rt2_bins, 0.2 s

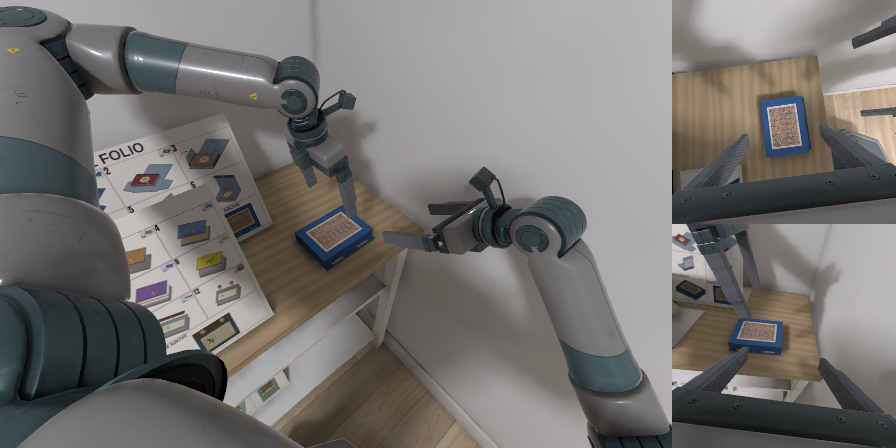R 582 141 137, 28 74 -61, 93 -36 0, 128. L 546 326 154, 23 -8 -97, -30 -95 1, 128. Base. Head 32 46. Camera 123 45 587, 59 37 -72, 53 -85 0

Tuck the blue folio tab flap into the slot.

1 128 128 128 128 128 128 0 128 128 128 128 128 128 0 128 128 128 128 128
